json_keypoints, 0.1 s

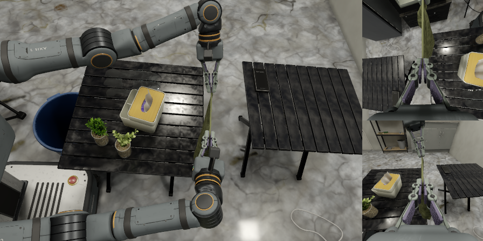R 683 96 788, 13 95 -29, 99 -14 0, 3. L 699 274 797, 16 -51 -85, -97 6 -23, 2. Camera 540 -233 1470, 8 49 -87, 100 -1 8
{"right": {"points": [666.8, -17.7, 822.7, 671.5, 97.5, 787.6, 693.9, 94.4, 787.6]}, "left": {"points": [679.6, 335.1, 898.1, 688.4, 274.8, 794.1, 709.9, 273.4, 799.1]}}

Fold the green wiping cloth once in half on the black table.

{"right": {"points": [653.0, -18.7, 798.1, 659.0, 97.6, 767.4, 678.8, 94.8, 767.3]}, "left": {"points": [670.4, 338.5, 879.7, 675.3, 278.4, 775.5, 694.8, 276.6, 779.3]}}
